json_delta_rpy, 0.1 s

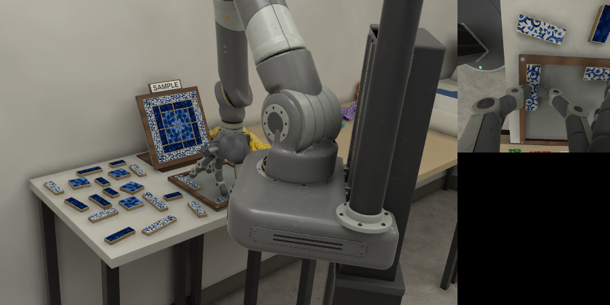R 237 -341 837, 0 0 -100, 77 -64 0, 8, tips 0 -17 176, 30 121 160, 0 15 178, -30 121 160. Base. Camera 53 917 1482, 14 -91 -39, -98 -17 6

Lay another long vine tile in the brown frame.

{"arm": {"grip": 0.08, "thumb": {"thumb_x": 0.0, "thumb_y": -1.0, "thumb_z": -0.3}}}
